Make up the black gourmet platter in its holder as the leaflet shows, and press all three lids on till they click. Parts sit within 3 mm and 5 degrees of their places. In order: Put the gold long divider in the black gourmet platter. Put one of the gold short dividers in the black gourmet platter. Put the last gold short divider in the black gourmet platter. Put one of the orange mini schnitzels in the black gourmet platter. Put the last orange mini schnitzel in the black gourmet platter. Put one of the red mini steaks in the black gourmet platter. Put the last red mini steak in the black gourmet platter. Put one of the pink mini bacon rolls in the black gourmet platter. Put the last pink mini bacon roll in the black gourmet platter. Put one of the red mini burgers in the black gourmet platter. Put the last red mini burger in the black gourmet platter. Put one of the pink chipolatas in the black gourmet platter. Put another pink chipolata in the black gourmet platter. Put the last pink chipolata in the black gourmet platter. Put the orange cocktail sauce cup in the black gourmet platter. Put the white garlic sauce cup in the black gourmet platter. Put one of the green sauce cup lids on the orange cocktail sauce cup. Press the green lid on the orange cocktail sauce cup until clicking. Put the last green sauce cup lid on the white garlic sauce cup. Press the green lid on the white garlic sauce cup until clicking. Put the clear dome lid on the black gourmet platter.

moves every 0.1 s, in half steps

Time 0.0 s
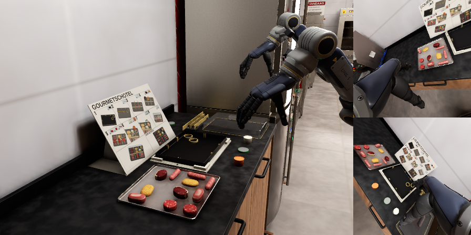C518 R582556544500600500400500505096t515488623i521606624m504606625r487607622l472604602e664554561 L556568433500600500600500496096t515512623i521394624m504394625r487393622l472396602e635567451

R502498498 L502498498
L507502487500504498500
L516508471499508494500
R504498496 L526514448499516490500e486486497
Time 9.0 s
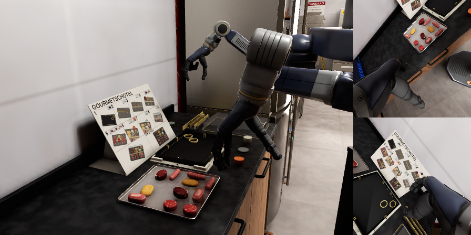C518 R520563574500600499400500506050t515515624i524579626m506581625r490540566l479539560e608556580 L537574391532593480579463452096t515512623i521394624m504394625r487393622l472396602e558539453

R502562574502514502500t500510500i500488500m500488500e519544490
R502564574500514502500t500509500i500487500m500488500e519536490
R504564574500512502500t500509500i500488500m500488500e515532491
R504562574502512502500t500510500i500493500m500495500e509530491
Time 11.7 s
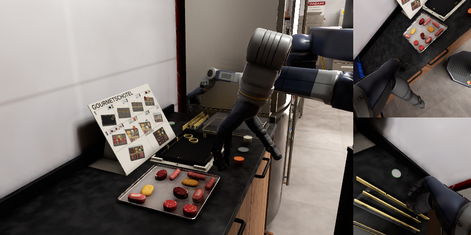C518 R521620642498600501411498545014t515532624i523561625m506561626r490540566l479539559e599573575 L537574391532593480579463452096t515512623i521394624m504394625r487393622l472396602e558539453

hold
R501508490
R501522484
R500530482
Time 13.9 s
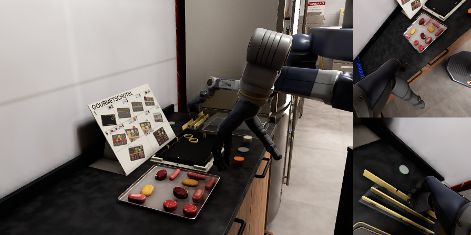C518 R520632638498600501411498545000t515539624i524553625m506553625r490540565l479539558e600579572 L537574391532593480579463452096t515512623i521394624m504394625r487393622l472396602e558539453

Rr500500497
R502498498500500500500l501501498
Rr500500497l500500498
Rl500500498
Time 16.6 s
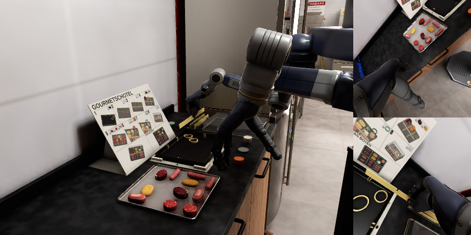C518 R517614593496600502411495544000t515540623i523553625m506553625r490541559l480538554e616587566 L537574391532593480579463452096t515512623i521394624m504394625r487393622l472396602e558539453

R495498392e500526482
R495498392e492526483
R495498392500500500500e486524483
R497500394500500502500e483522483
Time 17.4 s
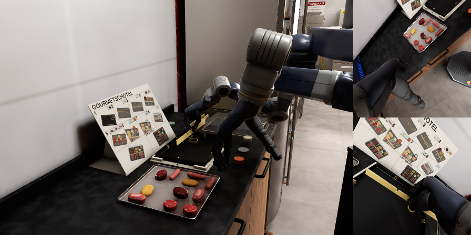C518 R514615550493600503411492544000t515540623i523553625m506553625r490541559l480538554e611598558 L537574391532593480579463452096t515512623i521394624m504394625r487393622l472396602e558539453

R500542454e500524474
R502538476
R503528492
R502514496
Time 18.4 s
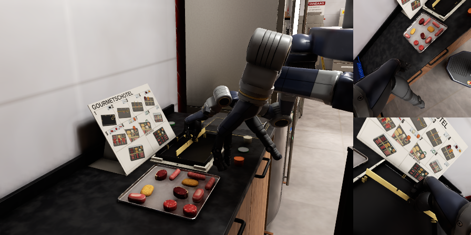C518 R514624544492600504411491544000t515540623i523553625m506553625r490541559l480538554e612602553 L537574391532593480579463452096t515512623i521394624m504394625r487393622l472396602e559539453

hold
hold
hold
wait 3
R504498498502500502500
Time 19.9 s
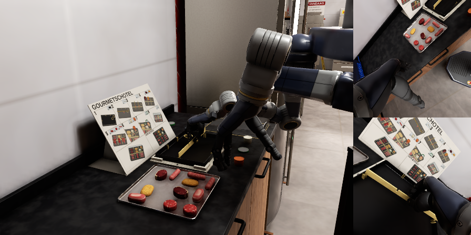C518 R515625544483598510410481540000t515540623i523553625m506553625r490541559l480538554e620604549 L537574391532593481579463452096t515512623i521394624m504394625r487393622l472396602e559539453

R502504498
R502502496
R499502492
R499504492498500502500e499496506
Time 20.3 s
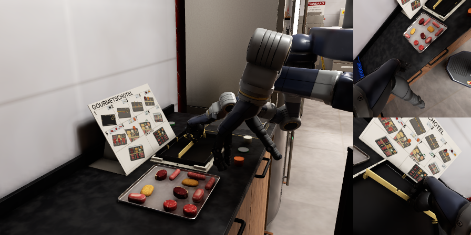C518 R515626543483598510411481540000t515540623i523553625m506553625r490541559l480538554e620605548 L537574391532593480579463452096t515512623i521394624m504394625r487393622l472396602e559539453

R502506496496500502500e505488514
R504508502e507488511
R504512502498500500500e507490509
R502512500e505490514
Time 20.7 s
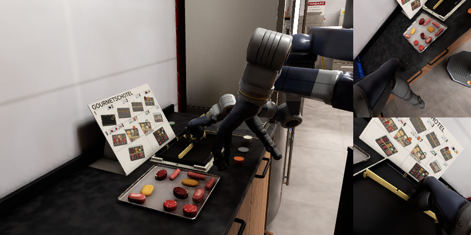C518 R515628544483598508411481541000t515540623i523553625m506553625r490541559l480538554e621602550 L537574391532593480579463452096t515512623i521394624m504394625r487393622l472396602e559539453

R502512500e503488516
R502510500e501488516
R504510498e499488514
Re499492510
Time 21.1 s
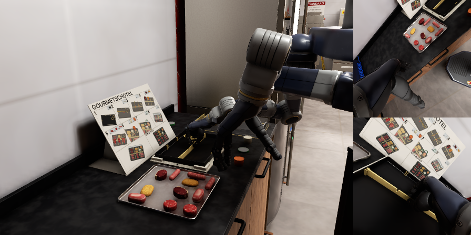C518 R515631544482598508411481541000t515540623i523553625m506553625r490541559l480538554e622599554 L537574391532593481579463452096t515512623i521394624m504394625r487393622l472396602e559539453

R502500498
hold
hold
Rt501512495i499495498m500494497l500500501
Rt500504498i500498499m500498499l500500501
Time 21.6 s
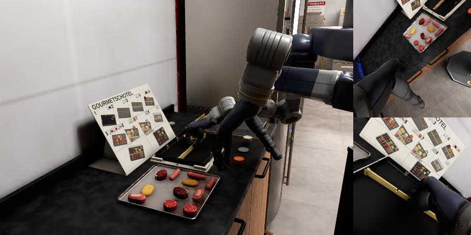C518 R515631544483598508411481541000t515540623i523553625m506553625r490541559l479538554e622599554 L537574391532593481579463452096t515512623i521394624m504394625r487393622l472396602e559539453

Rt500499500i500501500m500501500l501500500
Rt500498500i500502500m500502500l501500500
Rt500497500i500503500m500503500
Rt500496500i500504500m500504500
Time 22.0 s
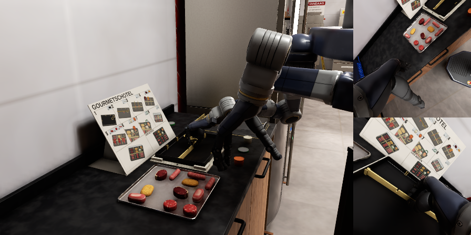C518 R515631544483598507411481541003t515537623i523555625m506555625r490541559l479538554e622599554 L537574391532593480579463452096t515512623i521394624m504394625r487393622l472396602e559539453

Ri500504500m500505500r500500501
Ri500504500m500504500r500500502l500500503
Rt500498501m500503501r500500503
Rr500500504
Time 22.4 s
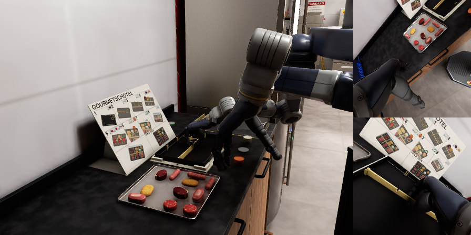C518 R515631544483598507411481541012t515534624i523560625m506560625r490541561l479538556e622599554 L537574391532593480579463452096t515512623i521394624m504394625r487393622l472396602e558539453

Rl500500501
Rr500500502l500501501
Rr500500502
Rl500501501
R502486498l500500501e496486518
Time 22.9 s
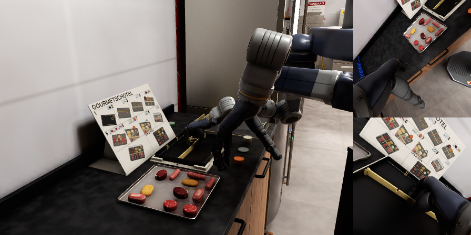C518 R515631544483598507411481541013t515533624i523561625m506561626r490541565l479539558e622599554 L537574391532593481579463452096t515512623i521394624m504394625r487393622l472396602e559539453

R502472500r500499501l500500501e487470535
R503454506e483468536
R501442514498500498500
R497450538498500496500
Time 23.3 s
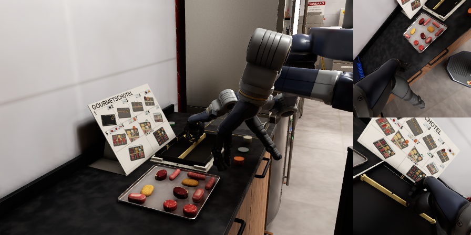C518 R515622546483598507411482541013t515533624i523561625m506561626r490540566l478539559e619593561 L537574391532593480579463452096t515512623i521394624m504394625r487393622l472396602e559539453

R494466567499502494500
R492482589497502494500
R491492601498500496500
R489496607500502496500
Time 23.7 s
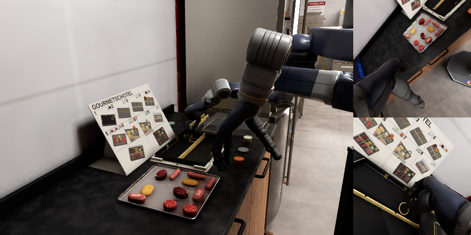C518 R513618561487599505410486542013t515533624i523561625m506561626r490540566l478539559e619585567 L537574391532593481579463452096t515512623i521394624m504394625r487393622l472396602e558539453

R491498607500502496500
R493498605498502496500
R495496607498502496500
R503496606
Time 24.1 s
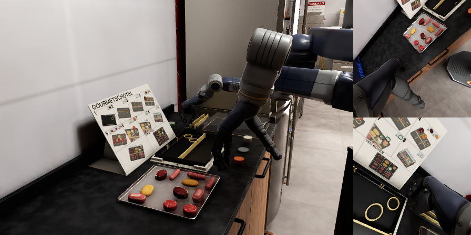C518 R511618586491600504410490543013t515533624i523561625m506561626r490540566l478539559e617578572 L537574391532593481579463452096t515512623i521394624m504394625r487393622l472396602e558539453

R513498605500502496500e491470515
R525498604499502494500e493470515
R533496602500502496500e493478511
R538498595498502496500e493484507
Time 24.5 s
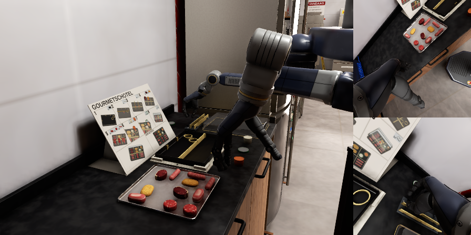C518 R516618612495600502411495544013t515533624i523561625m506561626r490540566l478539559e616572574 L537574391532593481579463452096t515512623i521394624m504394625r487393622l472396602e558539453

R537500585e489488507
R532510569500500496500
R525520552
R515524529500502498500
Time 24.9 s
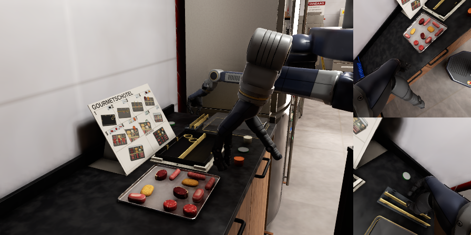C518 R522620627498600501411498545013t515533624i523561625m506561626r490540566l478539559e613571575 L537574391532593480579463452096t515512623i521394624m504394625r487393622l472396602e558539453

R507524509
R504512500
R504502498
hold
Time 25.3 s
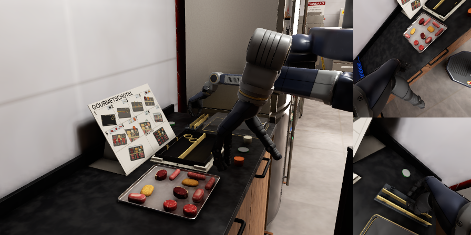C518 R523624630498600501411498545013t515533624i523561625m506561626r490540566l478539559e612572575 L537574391532593480579463452096t515512623i521394624m504394625r487393622l472396602e558539453

hold
hold
R502510496
R502522496500498500500
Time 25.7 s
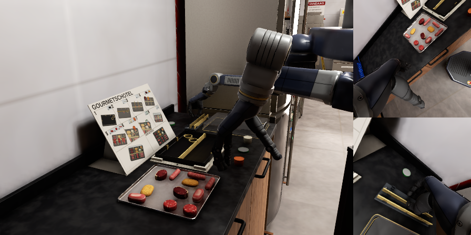C518 R523626630498600501411498545013t515533624i523561625m506561626r490540566l478539559e612573575 L537574391532593481579463452096t515512623i521394624m504394625r487393622l472396602e558539453

R502526496
R502524498
R502520498
R502514498
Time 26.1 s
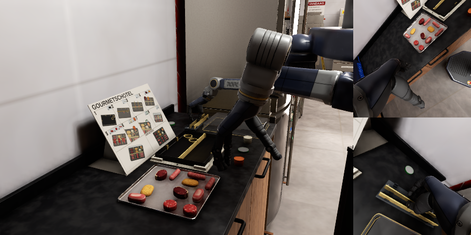C518 R523631630498600500411498545013t515533624i523561625m506561626r490540566l478539559e611576574 L537574391532593480579463452096t515512623i521394624m504394625r487393622l472396602e558539453

R502506498
R502500498
hold
hold
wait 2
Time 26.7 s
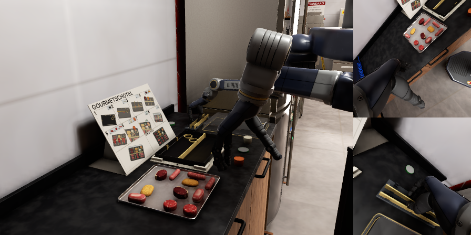C518 R523632630498600501411498545013t515533624i523561625m506561626r490540566l478539559e611576573 L537574391532593480579463452096t515512623i521394624m504394625r487393622l472396602e558539453

R502496496
hold
hold
hold
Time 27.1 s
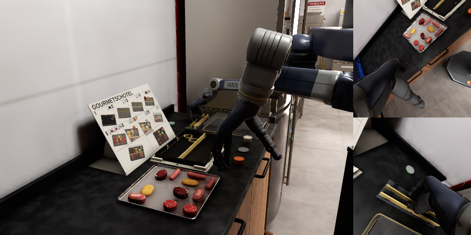C518 R523632630498600501411498545013t515533624i523561625m506561626r490540566l478539559e611576573 L537574391532593480579463452096t515512623i521394624m504394625r487393622l472396602e558539453

Rt500502500m501497500
Rt500505500i500497501m501494500
Rt500505500
Rt500505500i500495500m500494499
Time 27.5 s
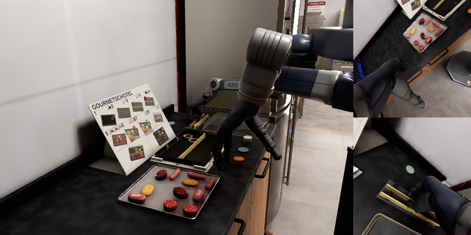C518 R523632630498600501411498545008t515536624i524560626m507557626r490540566l478539559e611576573 L537574391532593480579463452096t515512623i521394624m504394625r487393622l472396602e558539453

Rt500505500i500494500m500494500
Rt500503500i500494500
Rt500502499i500497500m499498499
Rt501509497i499497498m499495497r500500499
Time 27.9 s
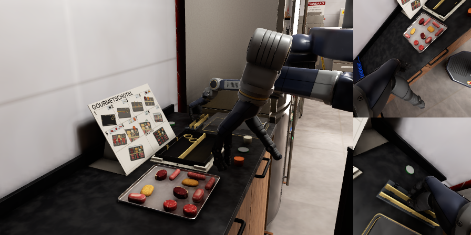C518 R523632630498600501411498545000t515538625i524553626m507553627r490540566l478539559e611576573 L537574391532593481579463452096t515512623i521394624m504394625r487393622l472396602e558539453

Rt502517494i498495497m499493495r500500497l501501498
Rt502520492i498493497m499491495l501501497
Ri499493497r500500497
Rm499490495r500500497l501500498
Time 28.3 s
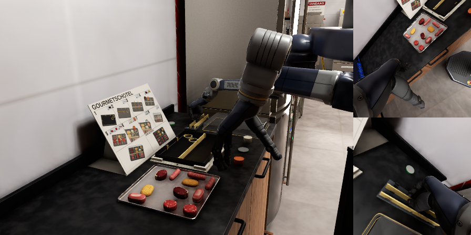C518 R523632629499600500411498545000t515540624i523553625m506553626r490540563l479540556e611576573 L537574391532593480579463452096t515512623i521394624m504394625r487393622l472396602e558539453

Rr500500497l501500498
Rr500500497l500500498
hold
Rr500501497l501499500
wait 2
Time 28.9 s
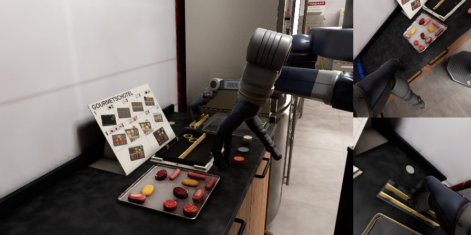C518 R523632630498600501411498545000t515540624i524553625m507553626r490541558l480538554e611576573 L537574391532593480579463452096t515512623i521394624m504394625r487393622l472396602e558539453

Rl501499500
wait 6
R502486498e501488506
R502472498
R502454498500494500500
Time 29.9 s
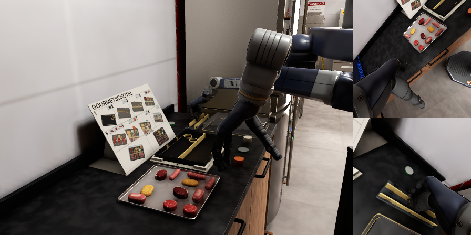C518 R523629630498600501411498545000t515540624i524553625m507553626r490540558l480538554e612574574 L537574391532593480579463452096t515512623i521394624m504394625r487393622l472396602e558539453

R503442492500486500500
R502438478500476500500
R501444462500468502500
R497460442500464502500e514492501
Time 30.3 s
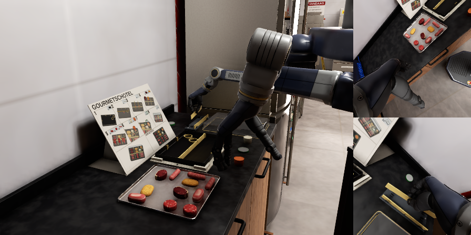C518 R523617625498600501404498529000t515540624i524553625m507553626r490540558l480538554e613571575 L537574391532593480579463452096t515512623i521394624m504394625r487393622l472396602e558539453

R495478422500464502500e518502496
R494490410500464502500e515512493
R494496404498464502500e513516491
R496498402498464500500e509516491
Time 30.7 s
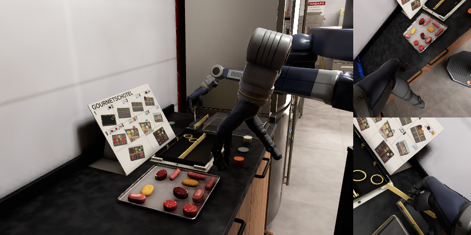C518 R521614609496600501400496504000t515540624i524553625m507553626r490540558l480538554e618572574 L537574391532593480579463452096t515512623i521394624m504394625r487393622l472396602e558539453

R496498402498464500500e505514494
R494500402498464502500e501514494
R494500404498464502500e497514494
R494498402498464502500e492514495
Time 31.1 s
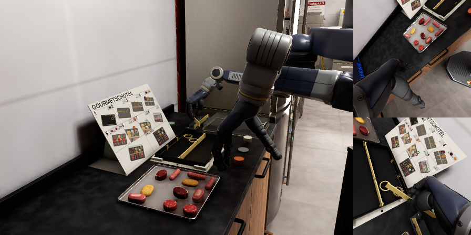C518 R519614585495600499404495473000t515540624i524553625m507553626r490540558l480538554e619576573 L537574391532593480579463452096t515512623i521394624m504394625r487393622l472396602e558539453

R494498402498464502500e488512497
R494498402498464502500e484508499
R496498402498464500500
R494498402498464500500
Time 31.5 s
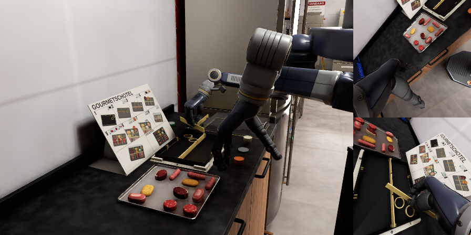C518 R517614563495600497415494448000t515540624i524553625m507553626r490540558l480538554e616578572 L537574391532593480579463452096t515512623i521394624m504394625r487393622l472396602e558539453

R494498402498464502500
R494498404498466502500e466502501
R494500406498466500500e460498501
R495508414498464500500e458506498
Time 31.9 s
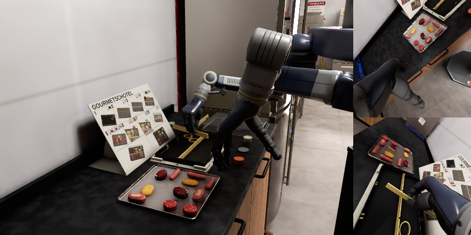C518 R515614545495600495430493429000t515540624i524553625m507553626r490540558l480538554e608579572 L537574391532593480579463452096t515512623i521394624m504394625r487393622l472396602e558539453

R498518428498466502500e459512493
R498530452498470502500e469514493
R500536472498476502500
R501532488498484500500
